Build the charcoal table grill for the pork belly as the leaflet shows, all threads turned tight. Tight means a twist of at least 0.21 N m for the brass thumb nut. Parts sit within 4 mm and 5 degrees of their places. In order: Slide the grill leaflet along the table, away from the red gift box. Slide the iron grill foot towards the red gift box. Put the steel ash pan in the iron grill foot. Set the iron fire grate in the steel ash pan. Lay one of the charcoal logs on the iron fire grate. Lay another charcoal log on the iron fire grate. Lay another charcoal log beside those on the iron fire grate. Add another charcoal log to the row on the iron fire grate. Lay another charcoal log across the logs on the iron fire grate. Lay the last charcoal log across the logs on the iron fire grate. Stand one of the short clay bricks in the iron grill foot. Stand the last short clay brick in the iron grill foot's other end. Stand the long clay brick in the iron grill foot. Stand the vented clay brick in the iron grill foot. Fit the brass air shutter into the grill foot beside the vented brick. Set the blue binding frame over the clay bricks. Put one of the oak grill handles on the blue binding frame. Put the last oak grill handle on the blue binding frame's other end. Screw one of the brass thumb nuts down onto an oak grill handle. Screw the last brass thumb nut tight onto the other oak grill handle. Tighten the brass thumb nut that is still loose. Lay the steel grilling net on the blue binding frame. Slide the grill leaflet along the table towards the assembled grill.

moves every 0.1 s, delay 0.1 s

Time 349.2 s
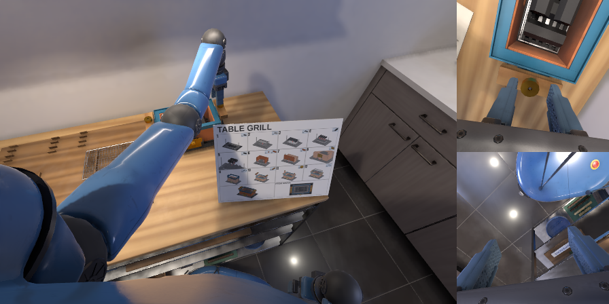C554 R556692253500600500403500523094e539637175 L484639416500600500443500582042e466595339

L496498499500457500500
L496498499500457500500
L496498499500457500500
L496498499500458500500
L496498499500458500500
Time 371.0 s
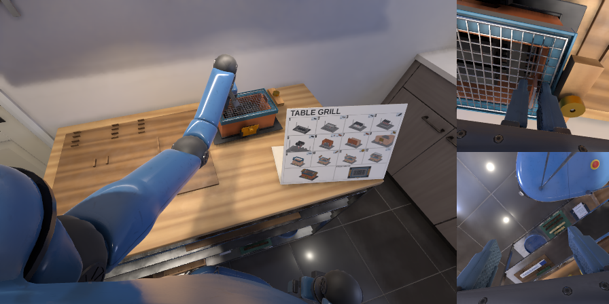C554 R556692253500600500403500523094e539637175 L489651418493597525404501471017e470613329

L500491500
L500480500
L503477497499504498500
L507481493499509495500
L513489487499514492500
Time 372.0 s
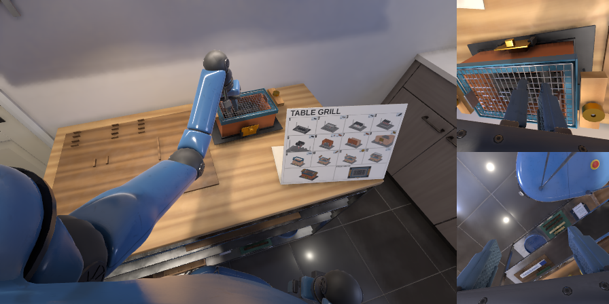C554 R556692253500600500403500523094e539637175 L502642404528594520404525514026e466621324

L526503472504521483500
L525503472505520483500
L525503472506519482500
L526503472507519481500
L525503471507517481500
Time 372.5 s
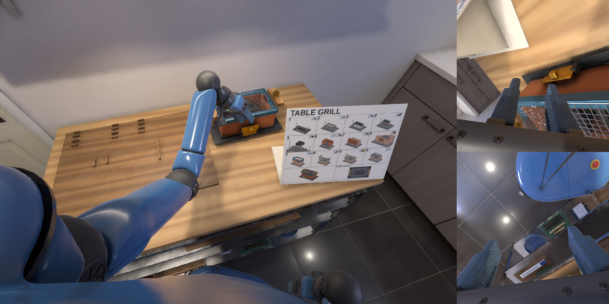C554 R556692253500600500403500523094e539637175 L518644387565575510433551554036e461635312

L525502471508515481500
L525502471509514480500
L525503471509512480500
L524504471510510479500
L524504472510509479500
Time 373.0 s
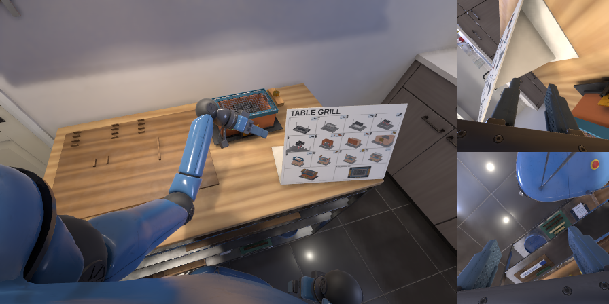C554 R556692253500600500403500523094e539637175 L531645371589545501470557576036e458645298

L521505474510507480500
L518506477509505482500
L513507483507503486500
L508507490505502490500
L504505495502501494500
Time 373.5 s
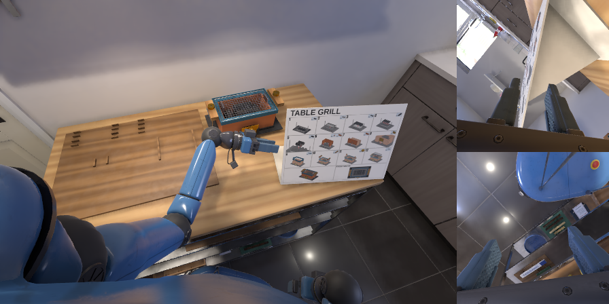C554 R556692253500600500403500523094e539637175 L540649361599517498493550586036e457650287

hold
hold
L506501500
L511502500
L514502500501500501500
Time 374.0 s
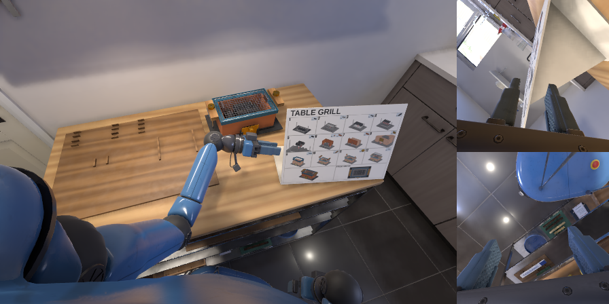C554 R556692253500600500403500523094e539637175 L543650360599515497495550586036e458650287

L515502500
L514502499500500500500
L511502499
L510501500
L509501500
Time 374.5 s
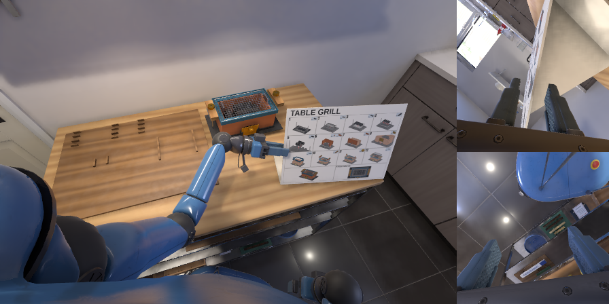C554 R556692253500600500403500523094e539637175 L550651360599515497495550587036e460649288

hold
L501500500
L500499500500500500464
hold
hold
hold
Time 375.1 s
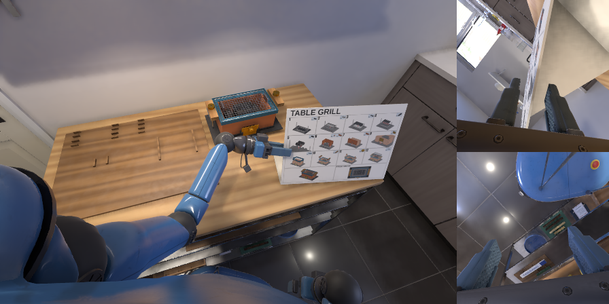C554 R556692253500600500403500523094e539637175 L551651360599515497495550587027e461648289

hold
hold
hold
hold
L496500499
L491499499
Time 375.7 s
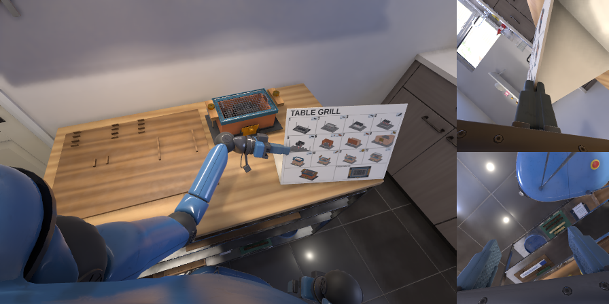C554 R556692253500600500403500523094e539637175 L551651360599515497495550587003e461648288

L487499499
L484499498
L480499497
L476499497
L473499497
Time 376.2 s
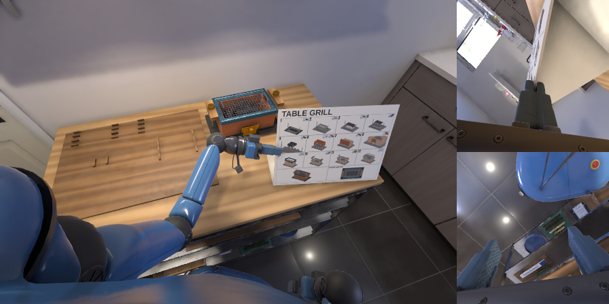C554 R556692253500600500403500523094e539637175 L541651359599516497494550586003e457650285

L472499497
L472499497
L471499497
L471499497
L472499497
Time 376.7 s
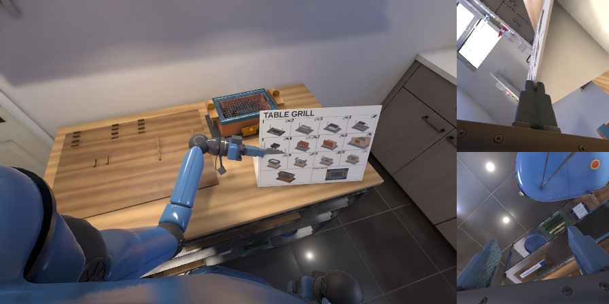C554 R556692253500600500403500523094e539637175 L525651357599516497494550587003e451652281

L472499496
L472499496
L473499497
L475499497
L477499498
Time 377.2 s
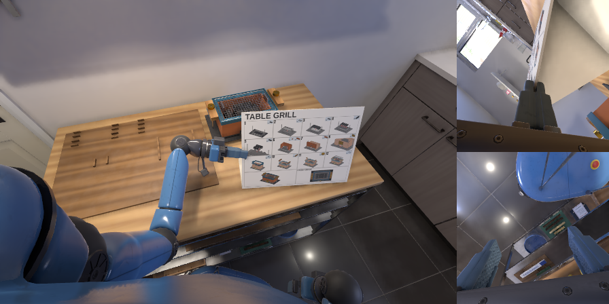C554 R556692253500600500403500523094e539637175 L511651355599517497494550586003e448653279

L480499498
L484499498
L487499498
L489499499
L491500499
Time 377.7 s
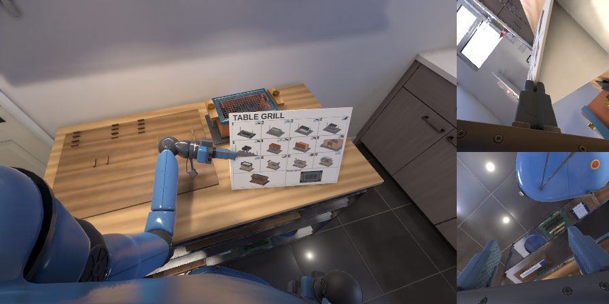C554 R556692253500600500403500523094e539637175 L501651354599517497494550586003e446653277

L495500499
hold
hold
L500500500500500499533
hold
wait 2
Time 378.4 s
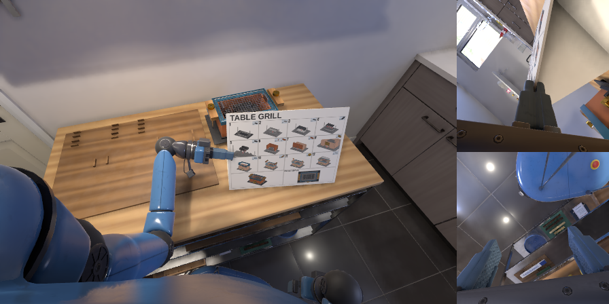C554 R556692253500600500403500523094e539637175 L500651354599517497494550587008e445653277

hold
hold
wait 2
L499500500
L494499500
L488498500
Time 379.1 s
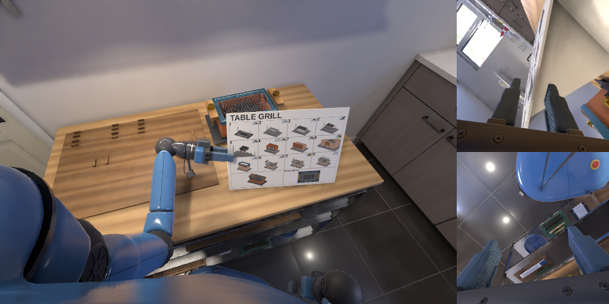C554 R556692253500600500403500523094e539637175 L500651354599515497494550587036e445653277

L483497500
L480496501
L482496501
L485497501
L491499500
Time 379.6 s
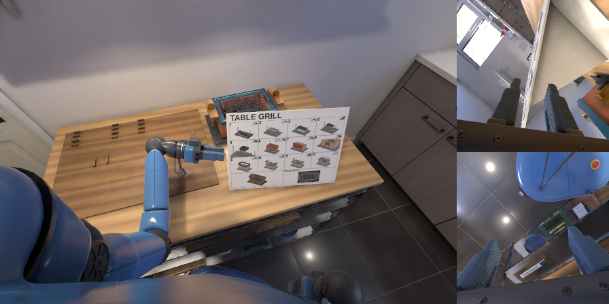C554 R556692253500600500403500523094e539637175 L490649355599515498494550587036e443653278

hold
hold
hold
L498495492
L494489483500500499540
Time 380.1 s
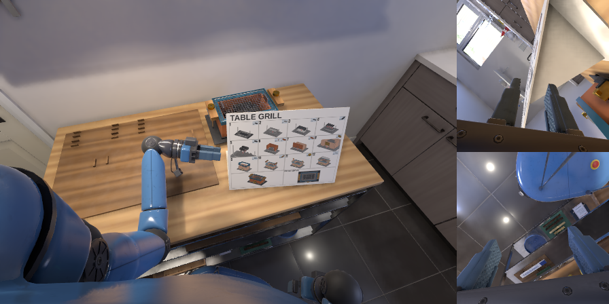C554 R556692253500600500403500523094e539637175 L488648353599516497494550586036e443653277

L489482472500499499540
L486477463500499499540
L485474457501499499540
L484473455501499499540
L485474458500499499536
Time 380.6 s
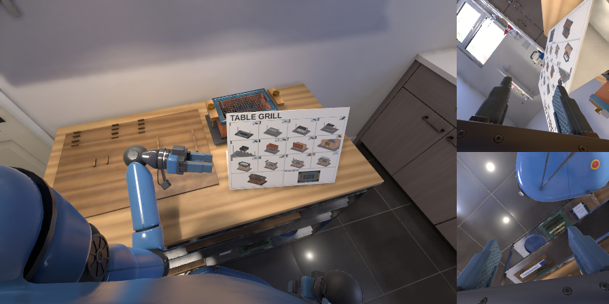C554 R556692253500600500403500523094e539637176 L481636333599514500493549587073e445656262

L487477463
L489482471500500499500
L492487479
L496493489500500499500
hold
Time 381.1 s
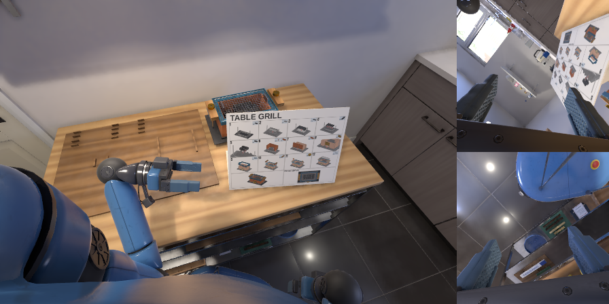C554 R556692253500600500403500523094e539637176 L476628319599513502492549587094e447656253

L500500500
L500500500
hold
hold
hold
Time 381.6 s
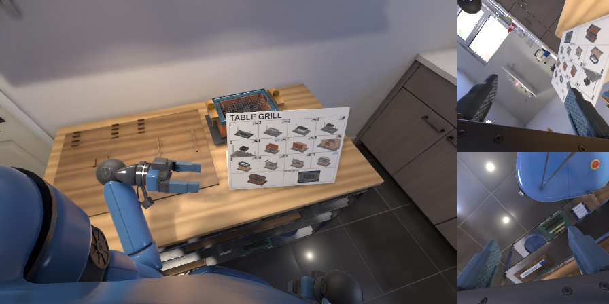C554 R556692253500600500403500523094e539637175 L476628319599513502492549587094e447656253

hold
hold
hold
hold
hold
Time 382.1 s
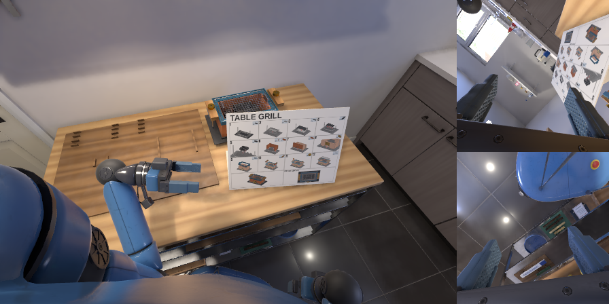C554 R556692253500600500403500523094e539637175 L476628319599513502492549587094e447656253

done
